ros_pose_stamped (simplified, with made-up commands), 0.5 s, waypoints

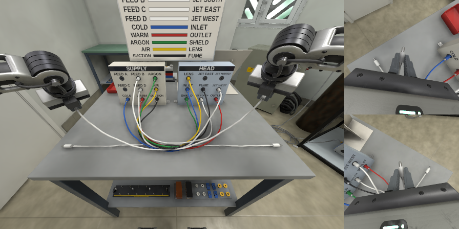R 486 -332 187, 40 -41 -82, -71 -70 1, 13. L 482 374 142, 41 41 -82, 71 -71 0, 13. Base. Head 0 40. Camera 125 0 405, 76 0 -64, 0 -100 0
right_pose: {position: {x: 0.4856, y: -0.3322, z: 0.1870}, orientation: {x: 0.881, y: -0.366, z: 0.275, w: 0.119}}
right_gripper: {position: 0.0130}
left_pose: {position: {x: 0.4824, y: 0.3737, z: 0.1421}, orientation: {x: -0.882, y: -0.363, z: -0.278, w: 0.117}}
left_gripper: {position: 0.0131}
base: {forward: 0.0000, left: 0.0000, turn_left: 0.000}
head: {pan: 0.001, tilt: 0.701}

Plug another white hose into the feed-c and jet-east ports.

right_pose: {position: {x: 0.5911, y: -0.2159, z: 0.2031}, orientation: {x: 0.948, y: -0.095, z: 0.301, w: 0.033}}
right_gripper: {position: 0.0001}
left_pose: {position: {x: 0.5878, y: 0.2896, z: 0.1420}, orientation: {x: -0.949, y: -0.099, z: -0.299, w: 0.032}}
left_gripper: {position: 0.0005}
base: {forward: 0.0001, left: 0.0000, turn_left: 0.000}
